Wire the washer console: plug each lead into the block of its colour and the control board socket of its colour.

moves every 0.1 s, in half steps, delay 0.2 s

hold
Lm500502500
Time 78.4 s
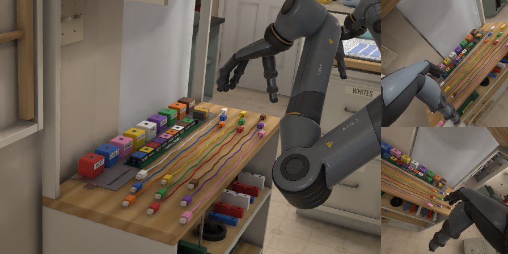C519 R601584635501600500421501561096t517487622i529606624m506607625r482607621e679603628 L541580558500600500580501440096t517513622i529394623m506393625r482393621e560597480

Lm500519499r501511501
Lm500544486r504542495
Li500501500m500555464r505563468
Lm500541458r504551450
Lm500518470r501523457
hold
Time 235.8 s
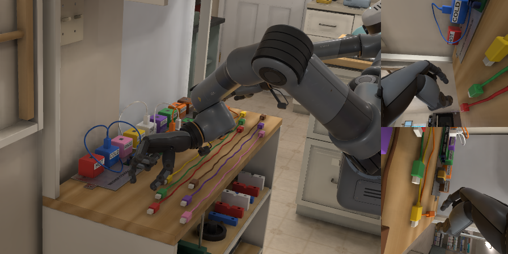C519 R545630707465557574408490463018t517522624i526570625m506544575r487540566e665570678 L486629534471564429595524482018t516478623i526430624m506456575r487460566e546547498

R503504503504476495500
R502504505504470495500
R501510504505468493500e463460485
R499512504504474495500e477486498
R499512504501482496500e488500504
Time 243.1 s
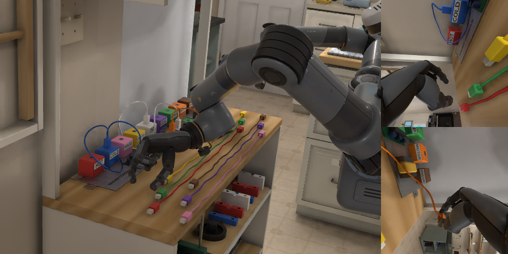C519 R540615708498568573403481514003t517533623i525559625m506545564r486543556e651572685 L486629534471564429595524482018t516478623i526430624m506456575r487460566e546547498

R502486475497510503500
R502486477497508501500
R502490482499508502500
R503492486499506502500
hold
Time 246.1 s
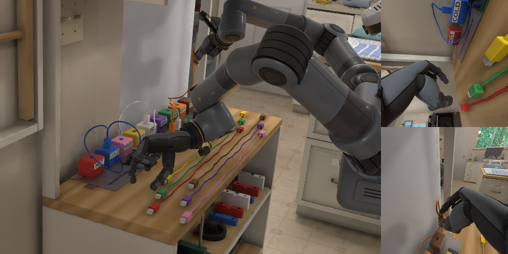C519 R514596692443578526534493594001t515534623i525559625m506545563r486543556e614572687 L486629534471564429595524482018t516478623i526430624m506456575r487460566e546547498

R483560458476534538500t504511497i499489496
R485570457482524528500t504509498i499491497
R487576457490512516500
R491566465495504507500
R495548477t502510497
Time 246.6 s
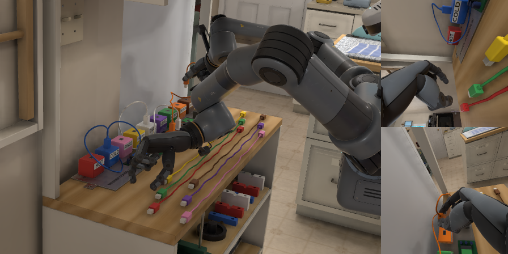C519 R508612681429563530555525579003t517533624i525559625m506545563r486543556e605579686 L486629534471564429595524482018t516478623i526430624m506456575r487460566e546547498

R498524489
R499508496500500500500
hold
R502498501
Re501492498
R500498500e501478496
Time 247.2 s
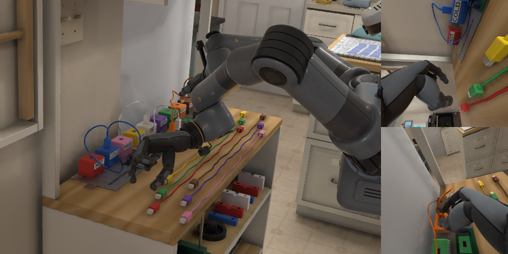C519 R507621676428562530556527578003t517533624i525560625m506545563r486543556e601583686 L486629534471564429595524482018t516478623i526430624m506456575r487460566e546547498

Re501462492
Re503456491
Re502456488
Re501456485
R501498503e501458485
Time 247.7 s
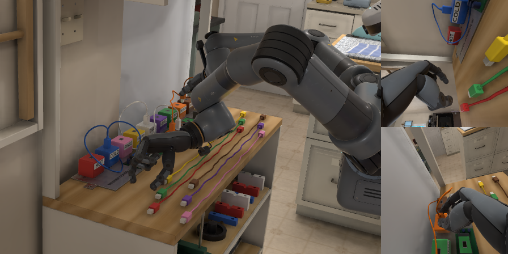C519 R507621676428562530556527578003t517533624i525560625m506545563r486543556e601576684 L486629534471564429595524482018t516478623i526430624m506456575r487460566e546547498

Re500458483
Re498456480
Re499458478
R502500501e500468483
Re499484491
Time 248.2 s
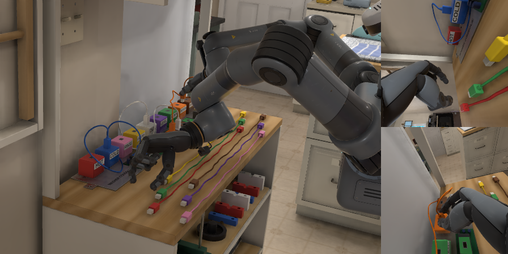C519 R507621676428562530556527578003t517533624i525560625m506545563r486543556e601562679 L486629534471564429595524482018t516478623i526430624m506456575r487460566e546547498

hold
R500500500
hold
hold
R492502504501500498500
R482508510503498497500
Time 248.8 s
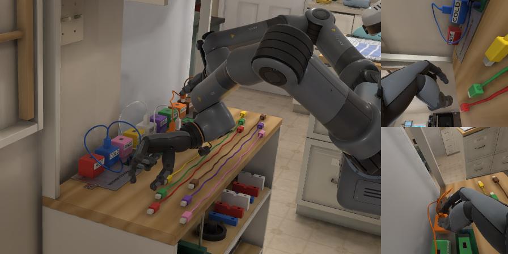C519 R507621676428562530556527578003t517533624i525560625m506545563r486543556e601560678 L486629534471564429595524482018t516478623i526430624m506456575r487460566e546547498

R477512511504496495500
R483514507
R492510504501500498500
R497508501
R499508502t501510497i499489496
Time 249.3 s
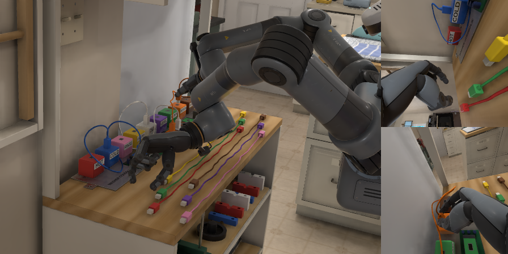C519 R503623678429564530555524580003t517533624i525560625m506545563r486543556e598561677 L486629534471564429595524482018t516478623i526430624m506456575r487460566e546547498

R499508502
R502508501497502501500
R504508501492502504500
R501510503495502502500t502512497i499488496
R496510499501502498500t502515496i499486495
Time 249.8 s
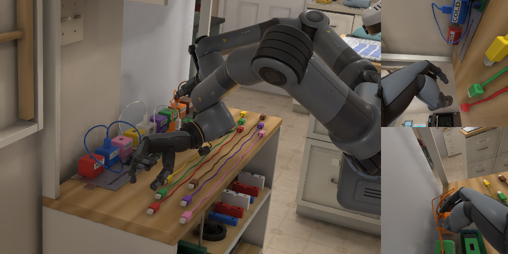C519 R503625679429564530556525579003t516533624i525559625m506545563r486543556e597562677 L486629534471564429595524482018t516478623i526430624m506456575r487460566e546547498

R496512499501502498500t502517495i499484494
R497512503493502502500t502519494i498483493
R501508504t503521493i498481492
R501504503498500499500t504522492i499480491
R500504500503500497500
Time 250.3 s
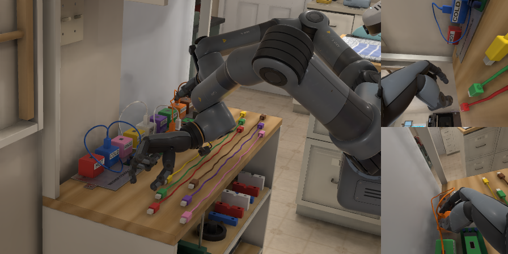C519 R503626679428563529557529577002t515533624i524558625m506545563r486543556e597563677 L486629534471564429595524482018t516478623i526430624m506456575r487460566e546547498

hold
hold
hold
R499504502498500499500
R499504502493504502500t505528489i498474487
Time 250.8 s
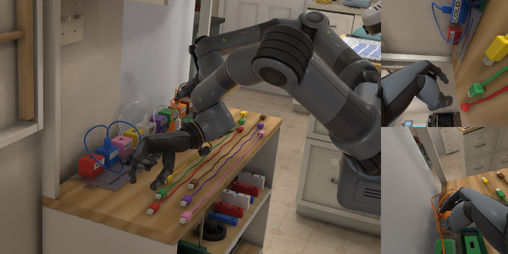C519 R503626678429564529557528577002t515533623i524558625m506545563r486543556e597563677 L486629534471564429595524482018t516478623i526430624m506456575r487460566e546547498

R499506504486508504500t506529488i498473486
R499508504483512505500
R501508504483512505500t507530488i498473486
R498512506478516507500
R495514507476518509500
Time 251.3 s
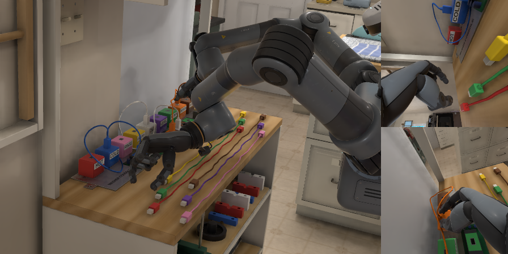C519 R503626679428564528561538569001t513534623i524557624m506545563r486543556e598564678 L486629534471564429595524482018t516478623i526430624m506456575r487460566e546546498

R497518508477512507500
R502520507482504504500
R502520505
R502522501499500497500
R499522497508500494500
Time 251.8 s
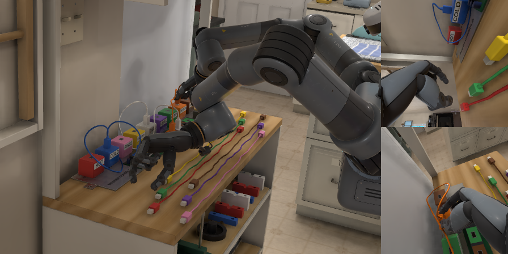C519 R503626680426563524564553556001t511533623i524555624m506545563r486543556e600566680 L486629534470564429595524482018t516478623i526430624m506456575r487460566e546547498

R496524494514500490500
R491524497512500491500t509531487i498474486
R489526500506500494500
R492526506497498497500
R493526508489498500500
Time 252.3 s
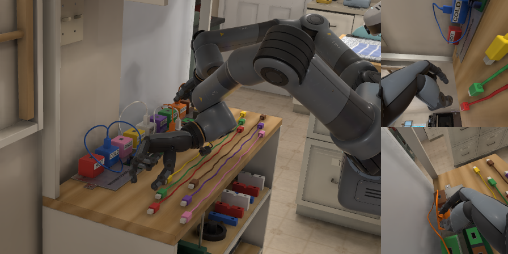C519 R503627679428563530565546560000t510533623i524554624m506545563r486543556e597565678 L487629534470564429595524482018t516478623i526430624m506456575r487460566e546547498

R497526509484500503500
R499526508487500502500
R497522503497500497500
R497516497507500492500
R496512499
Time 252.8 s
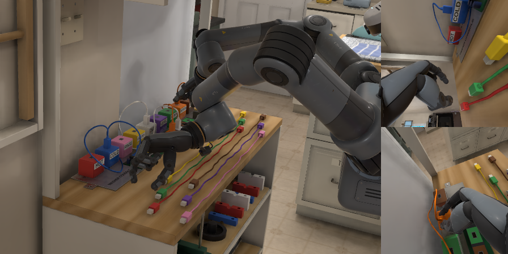C519 R503627680426563524564553556001t508531623i524551622m506545563r486543556e600566680 L487629534470564429595524482018t516478623i526430624m506456575r487460566e546547498

R496512499503498497500
hold
hold
R498504499t509526492i499483492
R500498500501498496500t503509498i499494497
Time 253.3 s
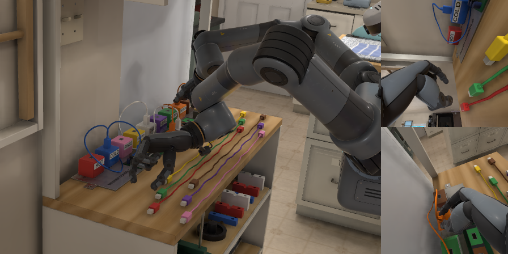C519 R503628680428564527565549558001t508531623i524551623m506545563r486543556e598566679 L486629534470564429595524482018t516478623i526430624m506456575r487460566e546547498

R500496500506494489500t500499500i500500499
R498492499511486481500t500498500i500500499
R497486497515480476500t500498500i500501500e484484484
R495480496517478474500t501498500i500501500
R496476494517480474500t502495500i500505500m500500502r500499502
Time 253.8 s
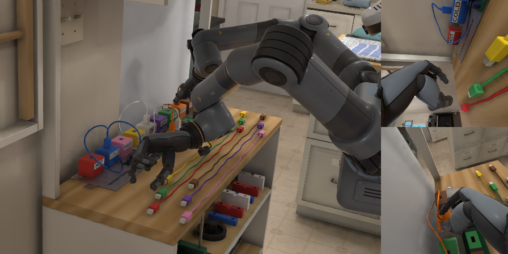C519 R503627680433570525565539566004t507529623i524554623m506545563r486543556e597565678 L486629534471564429595524482018t516478623i526430624m506456575r487460566e546547498

R498478495514484477500t505497500i501508500m500499506r500499505
R499488497509490486500t507499500i501508501m500500506r500497506
Rt506501500m500500506r500498506
Rt504502500i500502501m500500506r500499505
Rr500500504
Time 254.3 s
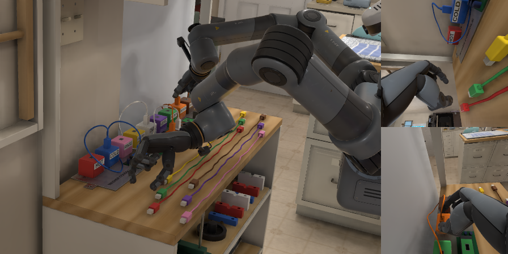C519 R502622679442578525559519578012t515526623i525564624m506545569r487540562e594562675 L486629534471564429595524482018t516478623i526430624m506456575r487460566e546547498

Rt501503500i500499500m500499504
Rt501505500i500496500
Rm500500501
Rt500504500i499496500
Rt500503500i500496500
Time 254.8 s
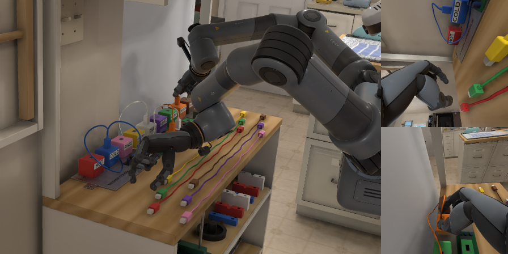C519 R502622679442578525559519578006t517530623i525562625m506543575r487540566e594562675 L486629534471564429595524482018t516478623i526430624m506456575r487460566e546547498

Rt500503500i500496500
Rt500504500i500496500
Rt500501500i500499500
Rt501509497i499491496m500500498r500501499
Rt500501500i500499500m500500499r500501500
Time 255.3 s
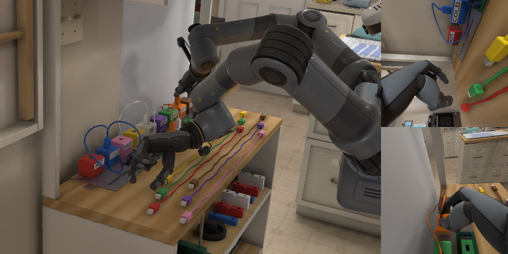C519 R502622679442578525559519578000t517535623i524557625m506544575r487540566e594562675 L486629534471564429595524482018t516478623i526430624m506456575r487460566e546547498

Rt501509497i499492497m500500498r500500499
Rt502517494i499484493m500500497r500500497
Rt503522490i499479489
R500500500t502517494i499486493m500500497r500500497
R500502500t501508497i500494497m500500497r500500497
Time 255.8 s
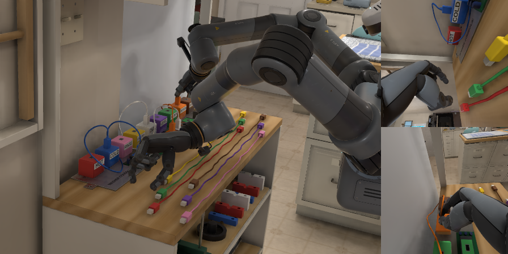C519 R502622679442578525559519578000t517539622i524550623m506544571r487541563e594562675 L486629534471564429595524482018t516478623i526430624m506456575r487460566e546547498

R500506500t501502500i500501501m500500497
R500510500m500500497r500500497
R498516499r500501498
R496524501t501504499i500499500
R496528505t501505498i500498499m500500499
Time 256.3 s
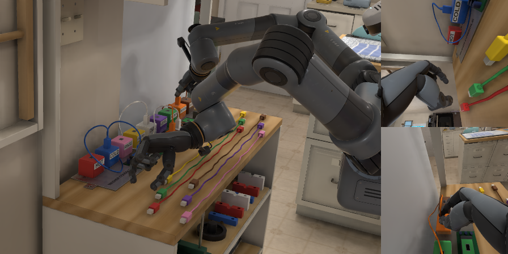C519 R502622679442577525559519578000t517540623i524549623m506544567r487541560e594562675 L486629534471564429595524482018t516478623i526430624m506456575r487460566e546546498

R498530506t501504499i500499500m500500498r500501499
R500534506m500500499
R502536505t501504499i500501500r500500501
R501536503m500500501
R501536498i500502501
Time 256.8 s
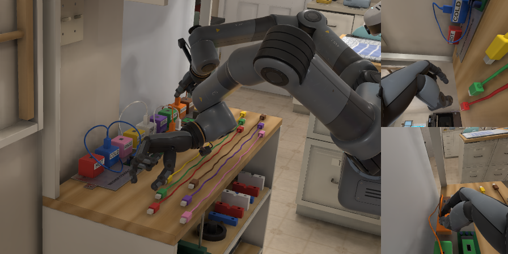C519 R502623679441576526559520578000t516538623i524547622m506544565r487542558e594562675 L487629534470564429595524482018t516478623i526430624m506456575r487460566e546546498

R499534497m500500501
R497534497m500500502r500500501
R494534498
R494532500m500500502r500499501
R494522498
R498510499 L495502502
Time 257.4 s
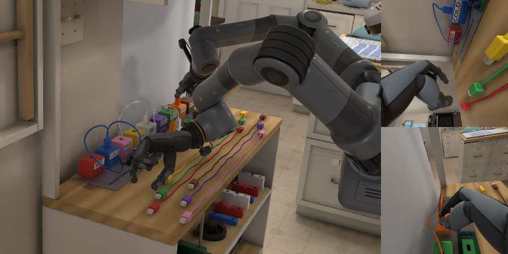C519 R502623679441576526560520578000t516537623i524547621m506544568r487542560e594562675 L487629534470564429595524482018t516478623i526430624m506456575r487460566e546547498

R498508499
hold
hold
R500502500t501504499i500503501
R500496500t501498500i501508502m500500502r500500503
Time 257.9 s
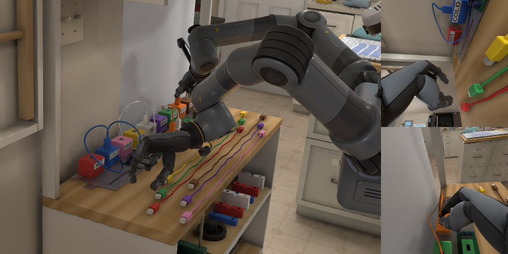C519 R502623679442577525560519578000t516538623i524548622m506544569r487541561e594562675 L486629534471564429595524482018t516478623i526430624m506456575r487460566e546547498

Rt501492501i501515503m500500505r500500505 L499502502
R500496500t501490501i501514502m500500506r500500505
R502494501t500491500i501510501m500500504
R505492498t500496500i500504500
R517488487
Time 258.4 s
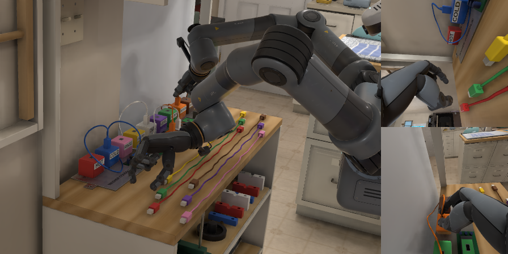C519 R502622679442578525559519578007t517530624i525563625m506544574r487541566e594562675 L486629534471564429595524482018t516478623i526430624m506456575r487460566e546547498

R531484471
R541480442
R543480413
R536486392e481478474
R522494376500500500500e461478459
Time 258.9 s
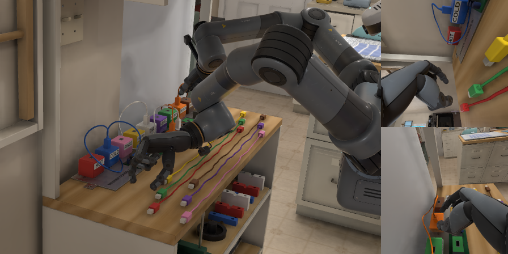C519 R509618670442578525559519578010t517528624i525565625m506544575r487541566e597559675 L486629534471564429595524482018t516478623i526430624m506456575r487460566e546547498

R503506370e439486445
R485518374
R464536398
R445546428
R444542468
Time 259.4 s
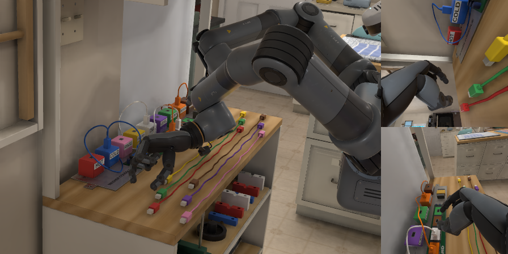C519 R511619638442578525559519578010t517528624i525565625m506544575r487541566e581557660 L486629534471564429595524482018t516478623i526430624m506456575r487460566e546547498

R455530495
R477514507
hold
hold
hold
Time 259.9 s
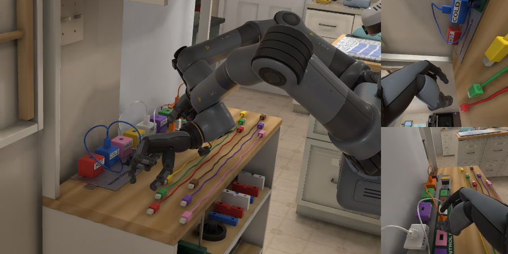C519 R501627631443578525560519578010t517528624i525565625m506544575r487541566e573562653 L486629534471564429595524482018t516478623i526430624m506456575r487460566e546547498

R500502500t500503500i500498500
R502504501t500505500i499496500
Rt500505500
R502502501t500505500i500496500
R501506498t500504500i500495500
